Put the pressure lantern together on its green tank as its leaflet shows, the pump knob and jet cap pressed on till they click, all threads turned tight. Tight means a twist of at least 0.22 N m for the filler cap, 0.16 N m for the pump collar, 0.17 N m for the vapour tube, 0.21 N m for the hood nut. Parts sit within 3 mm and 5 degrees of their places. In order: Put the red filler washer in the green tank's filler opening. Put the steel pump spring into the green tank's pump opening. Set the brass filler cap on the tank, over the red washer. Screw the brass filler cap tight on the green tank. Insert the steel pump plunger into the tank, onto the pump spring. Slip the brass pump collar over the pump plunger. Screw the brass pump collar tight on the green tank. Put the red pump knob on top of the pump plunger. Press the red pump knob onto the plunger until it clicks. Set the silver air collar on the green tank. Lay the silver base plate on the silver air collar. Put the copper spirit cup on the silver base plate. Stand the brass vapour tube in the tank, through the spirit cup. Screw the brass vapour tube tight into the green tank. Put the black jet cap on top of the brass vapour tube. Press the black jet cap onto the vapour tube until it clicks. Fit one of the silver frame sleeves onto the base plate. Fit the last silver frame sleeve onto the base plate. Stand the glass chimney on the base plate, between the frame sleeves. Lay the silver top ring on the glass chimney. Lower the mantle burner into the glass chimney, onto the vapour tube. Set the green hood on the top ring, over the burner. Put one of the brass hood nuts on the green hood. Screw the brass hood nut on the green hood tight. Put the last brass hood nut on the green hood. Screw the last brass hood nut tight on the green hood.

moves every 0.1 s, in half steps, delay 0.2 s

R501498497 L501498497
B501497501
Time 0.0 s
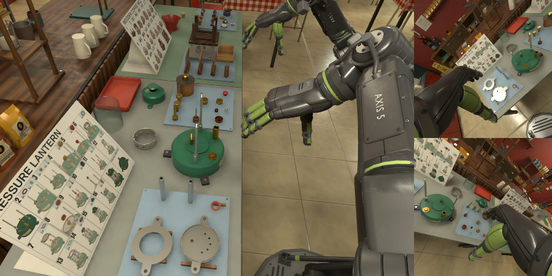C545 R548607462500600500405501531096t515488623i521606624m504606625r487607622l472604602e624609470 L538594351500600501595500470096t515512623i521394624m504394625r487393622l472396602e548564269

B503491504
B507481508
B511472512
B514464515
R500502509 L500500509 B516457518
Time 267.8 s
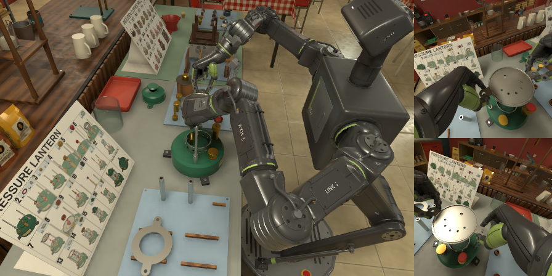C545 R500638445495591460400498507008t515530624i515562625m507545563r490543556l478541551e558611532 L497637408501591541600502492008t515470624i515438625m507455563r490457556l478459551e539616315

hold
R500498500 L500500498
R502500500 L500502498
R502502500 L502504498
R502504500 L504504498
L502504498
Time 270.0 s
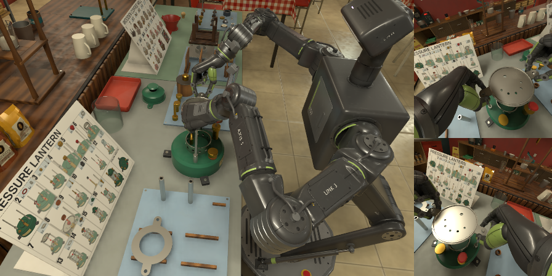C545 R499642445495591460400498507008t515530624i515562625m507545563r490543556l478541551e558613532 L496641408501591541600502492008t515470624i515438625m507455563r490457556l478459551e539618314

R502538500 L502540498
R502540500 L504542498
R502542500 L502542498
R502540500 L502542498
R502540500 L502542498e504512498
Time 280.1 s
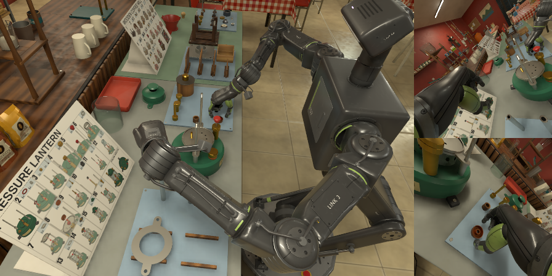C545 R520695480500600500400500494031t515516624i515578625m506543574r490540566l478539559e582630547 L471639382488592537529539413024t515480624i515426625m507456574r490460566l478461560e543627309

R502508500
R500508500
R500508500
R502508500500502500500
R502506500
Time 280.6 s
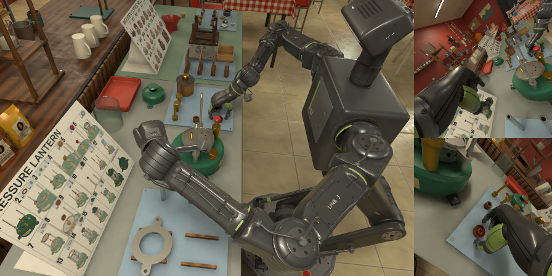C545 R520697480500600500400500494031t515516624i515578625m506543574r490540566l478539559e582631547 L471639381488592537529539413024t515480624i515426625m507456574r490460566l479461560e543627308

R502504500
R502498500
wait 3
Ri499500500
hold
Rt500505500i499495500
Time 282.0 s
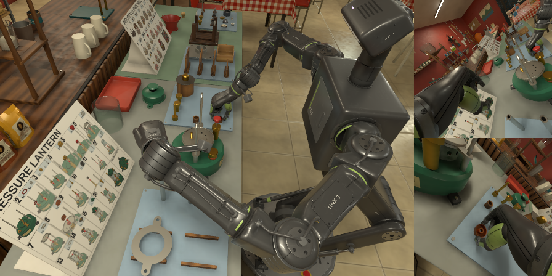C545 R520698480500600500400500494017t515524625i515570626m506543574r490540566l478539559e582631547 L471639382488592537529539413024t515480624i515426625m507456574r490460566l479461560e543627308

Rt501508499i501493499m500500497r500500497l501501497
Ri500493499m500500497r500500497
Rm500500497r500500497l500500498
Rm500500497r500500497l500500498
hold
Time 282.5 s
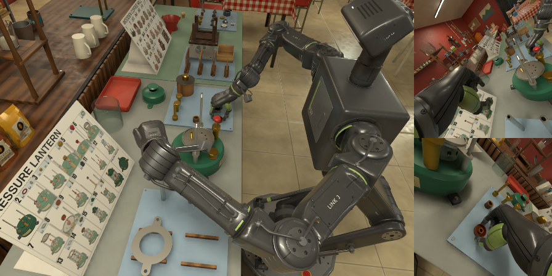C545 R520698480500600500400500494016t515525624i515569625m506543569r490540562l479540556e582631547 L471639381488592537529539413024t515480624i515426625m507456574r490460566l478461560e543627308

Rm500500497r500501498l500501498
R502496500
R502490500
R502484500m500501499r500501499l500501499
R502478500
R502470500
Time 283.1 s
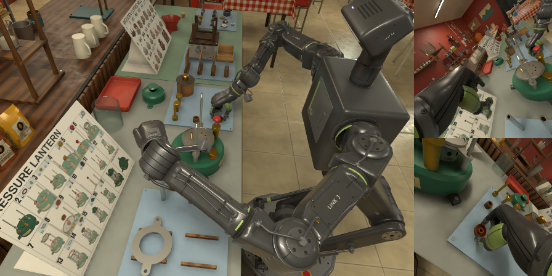C545 R520698480500600500400500494016t515525624i515569625m506543565r490541559l479540553e582631547 L471639382488592537529539413024t515480624i515426625m507456574r490460566l479461560e543627308

R502462500
R502452500
R502436502
R502422500
R502414500502500500500
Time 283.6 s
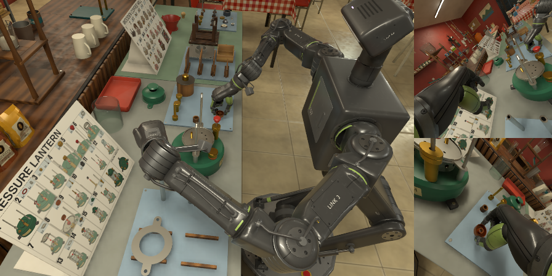C545 R520689480500600500400500494017t515525624i515569625m506544564r490542558l478541552e584628548 L471639382488592537529539413024t515480624i515426625m507456574r490460566l479461560e543627308

R502412500
R500412496e494462497
R499412492
R499412484
R496416476
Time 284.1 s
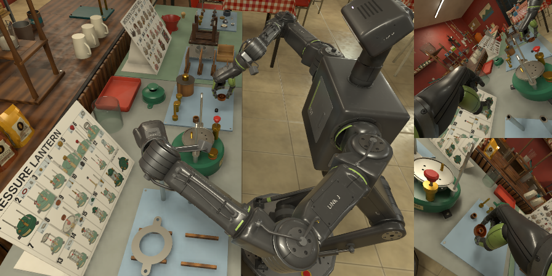C545 R520666480500600500400500494017t515525624i515569625m506544564r490542558l478541552e584620548 L471639382488592537529539413024t515480624i515426625m507456574r490460566l479461560e543627308

R493424462500502500500
R490434449
R486448435
R484460427498502500500
R483474421e433462441
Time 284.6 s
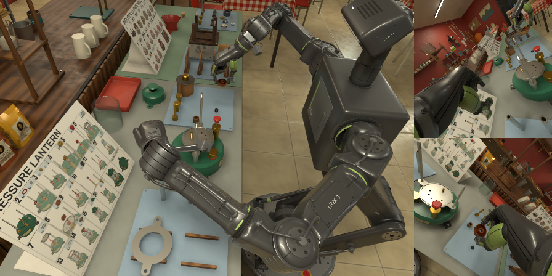C545 R518644471500600500400500495017t515525624i515569625m506544564r490542558l478541552e573610542 L471639382488592537529539413024t515480624i515426625m507456574r490460566l479461560e543627309

R483484417498502500500e434464433
R481494417e436474429
R479502417500502498500e440482427
R475508420498502500500e446488426
R471514424498502500500
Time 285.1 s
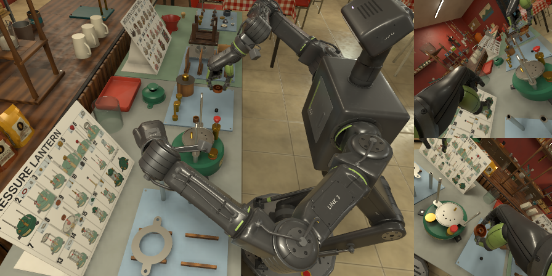C545 R513638452500600499400500496017t515525624i515569625m506544564r490542558l478541552e555601525 L471639381488592537529539413024t515480624i515426625m507456574r490460566l479461560e543627308

R464524435498502500500
R459536447498502500500
R455548466
R455558486
R460558497
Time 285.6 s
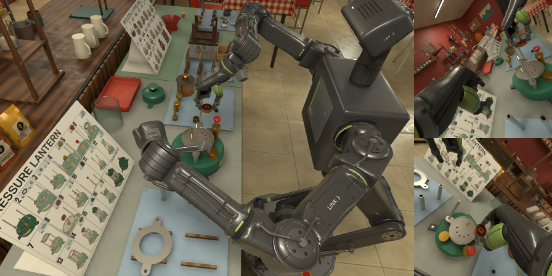C545 R503644429502600498400502499017t515525624i515569625m506544564r490542558l478541552e542601507 L471640381488592537529539413024t515480624i515426625m507456574r490460566l479461560e544627308

R468556503498502502500
R482548504e494526499
R492538503e498514502
R498528504e498514500
R500520504
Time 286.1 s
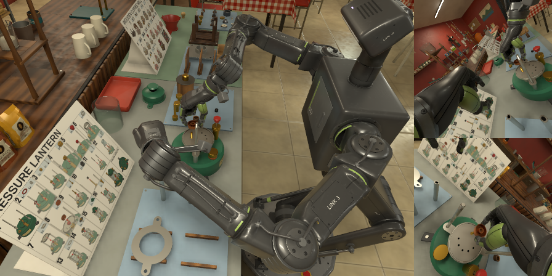C545 R493660427502600498400502500017t515525624i515569625m506544564r490542558l478541552e538610503 L471640381488592537529539413024t515480624i515426625m507456574r490460566l479461560e544627308

R502510502
R502502502
Rt499507498r499501499
hold
hold
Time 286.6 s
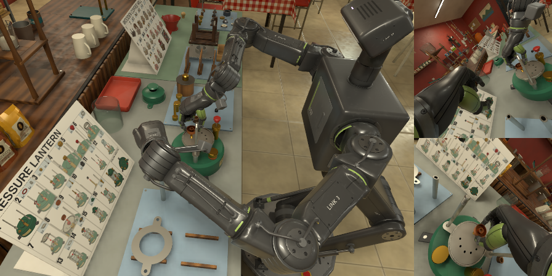C545 R492665427501600498400501500017t515525624i515569625m506544564r490542558l478541552e537612503 L471639381488592537529539413024t515480624i515426625m507456574r490460566l479461560e544627308

hold
hold
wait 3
R502498504
hold
hold
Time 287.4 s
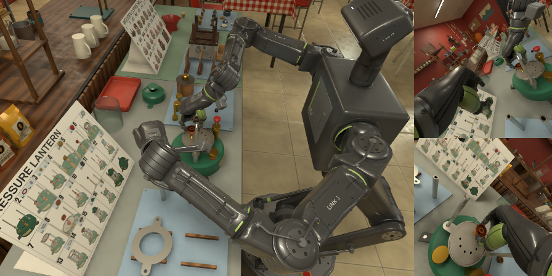C545 R492665428501600498400501500017t514525624i515569625m506544564r490542557l478541552e537612503 L471640381488592537529539413024t515480624i515426625m507456574r490460566l479461560e543627308

hold
Rt501507499
R504498500
R504498500498500502500
R502498500
R502500502
R502502502
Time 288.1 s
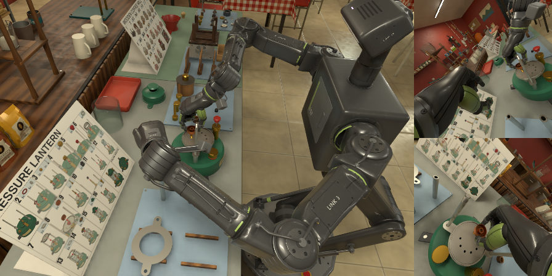C545 R492665427501600497400501500017t515525624i515569625m506544564r490542557l478541552e537613504 L471640381488592537529539413024t515480624i515426625m507456574r490460566l479461560e544627308

R502504502
R502504502
R502502502
R502502502
R502502502
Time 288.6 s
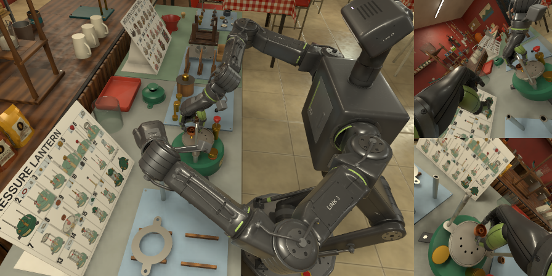C545 R492667427500600497400500500017t515525624i515569625m506544564r490542557l478541552e537613504 L471640381488592537529539413024t515480624i515426625m507456574r490460566l479461560e543627308

R502502502
R502504502
R502506502
R502508502
R502510502
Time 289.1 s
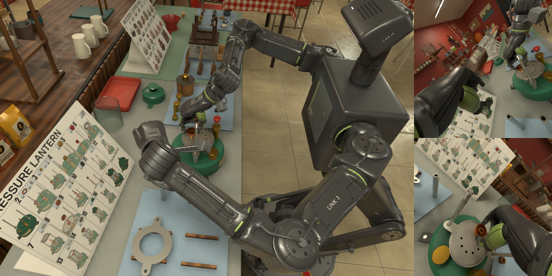C545 R492668427500600497400500500017t515525624i515569625m506544564r490542557l478541552e537614504 L471640381488592537529539413024t515480624i515426625m507456574r490460566l479461560e543627308

R502510502
R502508500
R502508500
R502506502
R502504502
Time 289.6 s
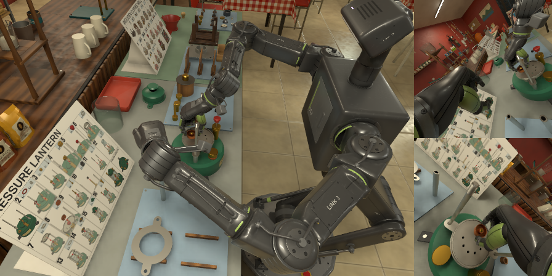C545 R492671427500600497400500500017t515525624i515569625m506544564r490542557l478541552e537616504 L471640381488592537529539413024t515480624i515426625m507456574r490460566l478461560e543627308

R502502502
R502502502
R502502502
R502502502
R502502502
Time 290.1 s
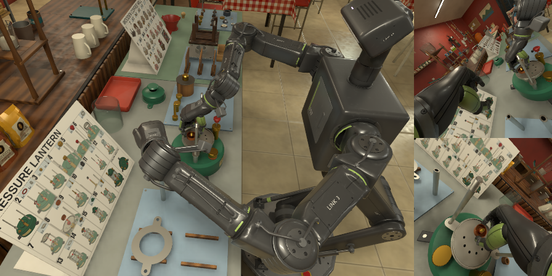C545 R492673427500600497400500500017t515525624i515569625m506544564r490542557l478541552e537617504 L471640381488592537529539413024t515480624i515426625m507456574r490460566l479461560e544627308

R502504502t502507499
R502498502
hold
hold
hold
hold
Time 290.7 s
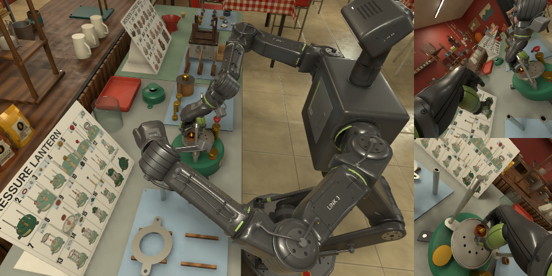C545 R492673427500600497400500500017t516525624i515568625m506544564r490542557l478541552e537617504 L471640381488592537529539413024t515480624i515426625m507456574r490460566l479461560e543628308

hold
Rt500505499i501496499
Rt500501500i500499500
Rt500498500i500501500
Rt500496500i500503500
Rt500493500i500507500m500500501r500500501l500500501
Rt500492500i500510500m500499505r500499504
Ri500511500m500499507l501497503
Ri500511500m500500506l501498504
Ri500510500m500500505r500500502l500499502
Rt499500500i500511500r500500502l500500502
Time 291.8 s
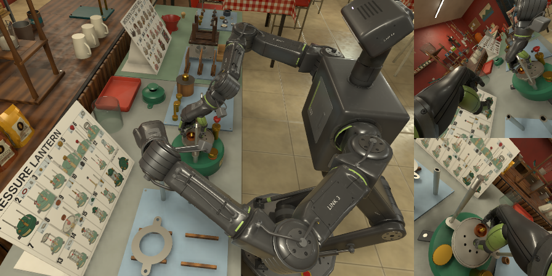C545 R493673427500600497400500500028t516516624i515574625m506543569r490541560l478540554e537617504 L471639381488592537529539413024t515480624i515426625m507456574r490460566l479461560e544627308

R498488502r500500502
R496456504i500512500r500500502l501500502
R489434515r500500502
R467446539500498502500i500497500l500500502
R447472563502496504500i500493501r500499501
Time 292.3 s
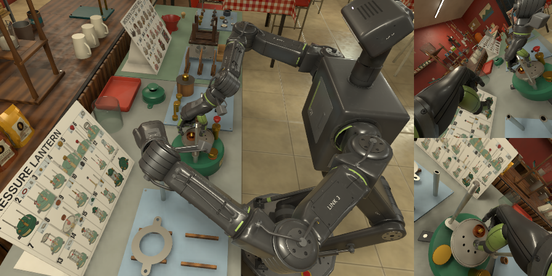C545 R492669427500600497400500500034t515515624i515584625m506543574r490541563l478539557e537615504 L471640381488592537529539413024t515480624i515426625m507456574r490460566l479461560e543628309

R438494577m500500501r500499501l500500501e519504539
R439506583500498504500i500496500e521506540
R449510591501498506500r500500501
R464512595501498506500
R478512600502498506500
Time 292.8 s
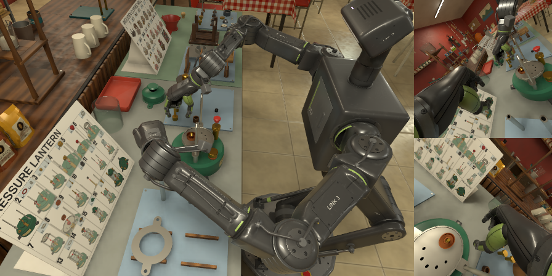C545 R478663444498600498400498497032t515515624i515579626m506543574r490540565l478539559e542614513 L471639381488592537529539413024t515480624i515426625m507456574r490460566l479461560e543627308

R493510601502498504500
R500510592500498504500
R503512578500498504500e540506541
R503522556
R503528534
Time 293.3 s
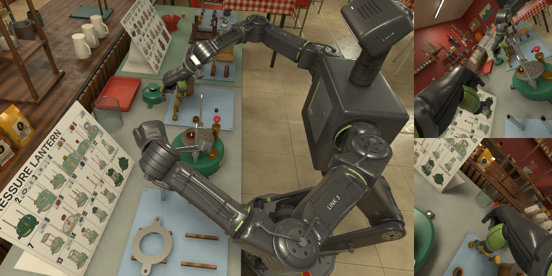C545 R472667471494600499400494495031t515515624i515578625m506543575r490540566l478539559e553619528 L471639381488592537529539413024t515480624i515426625m507456574r490460566l479461560e544627308

R501526516
R502518506
R502508502
hold
hold
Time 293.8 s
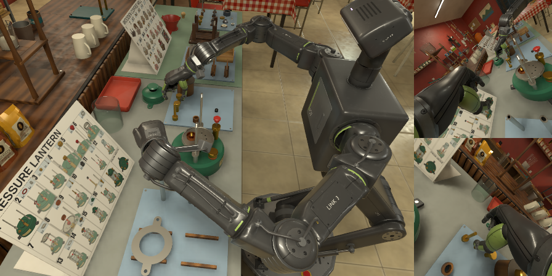C545 R472673479494600499400494495031t515515624i515578625m506543575r490540566l478539559e557621532 L471639381488592537529539413024t515480624i515426625m507456574r490460566l479461560e543628308

hold
hold
R502498500
hold
hold
R502498498
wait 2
R502512500500498502500t501502500i500498500
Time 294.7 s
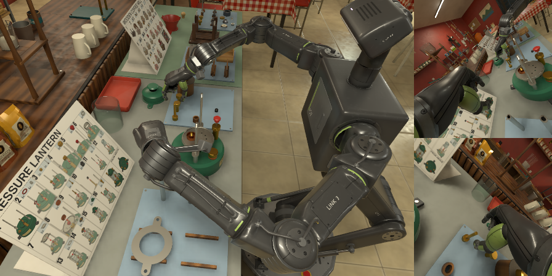C545 R472674479493600499400493495031t515515624i515578625m506543575r490540566l478539559e557621532 L471639381488592537529539413024t515480624i515426625m507456574r490460566l479461560e543628308

R502526500t501512500i500488500
R504530502
R502528502t500503500i500498500m500500499
R502522500t500507499i501494499m500500497r500500497l501500498
R502514500t500501500i500498500m500501500r500499500l501500500
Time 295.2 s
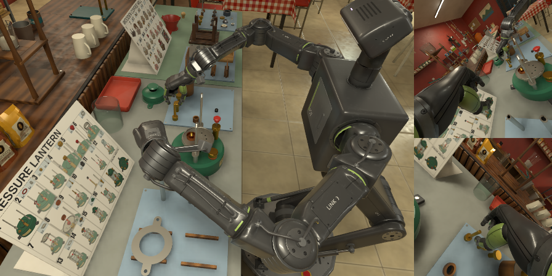C545 R473679479493600500400493494016t516525625i515568625m506543575r490540566l478539559e557624532 L471639381488592537529539413024t515480624i515426625m507456574r490460566l479461560e543628308

R502506500t500505499i500494499m500500499r500500499l500500499
Rt499499500i499502500m500500502r500500501l500500501
R502498500t500504499i500497499m499500500
Rt500499500i500502500m500500501r500500501
Rt500503500i500497500m500500499r500500499
Rt500504499i500496499m500500497r500500497l501500497
Rt500505499i500495499
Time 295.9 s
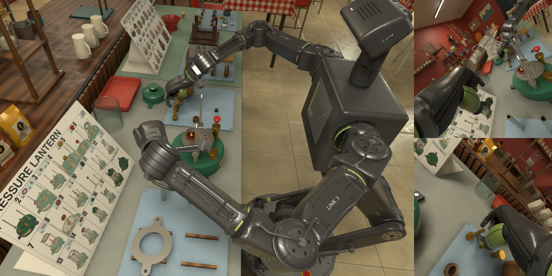C545 R472683479493600500400493494010t515529624i516565624m506543574r490540566l479539559e557626532 L471639381488592537529539413024t515480624i515426625m507456574r490460566l479461560e543628308

Rt500497501i500503501m500500502r500500502l500500501
Rt500500501i500500501
R504498502t500501501i500499501
R504498504t500504500
Rt500504500i500496500
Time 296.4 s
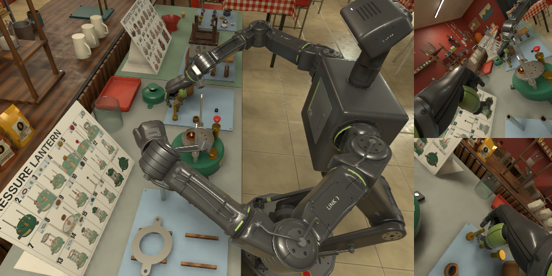C545 R473683479493600500400493494008t515531624i516564625m506543573r490540565l479539558e557626532 L471639381488592537529539413024t515480624i515426625m507456574r490460566l479461560e543628308

R502498502500502498500t500504500i500496500
R502498500t500504500i500496500
Rt499504500i500496500
Rt500501499i500498499
Rt501505498i501494498m500500498r500500498l500500499
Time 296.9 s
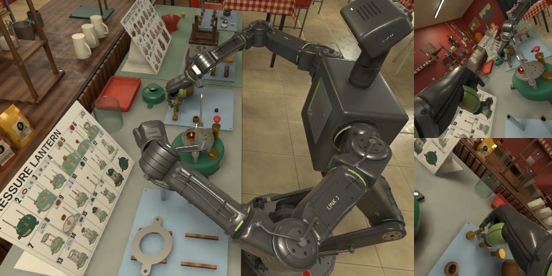C545 R473683480494600500400494495000t515536624i516559626m506543574r490540566l478539560e557626532 L471639381488592537529539413024t515480624i515426625m507456574r490460566l479461560e543628308

Rt502509496i502491496m500500497r500500497l501500497
Rt501510497m500500497r500500497
Ri501492497m500500497r500500497l501501497
Rm500500497r500500497
Rm500500497r500500497l501500498
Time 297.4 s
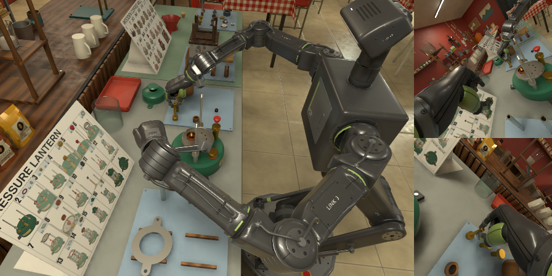C545 R473683480494600500400494495000t516537624i516557625m506544572r490540563l479539557e557626532 L471639381488592537529539413024t515480624i515426625m507456574r490460566l479461560e543628308

Rm500500497r500500497l500500498
hold
R502492500m500500497r500501497l500500498
R502484500
R502478502m500500497l500501498
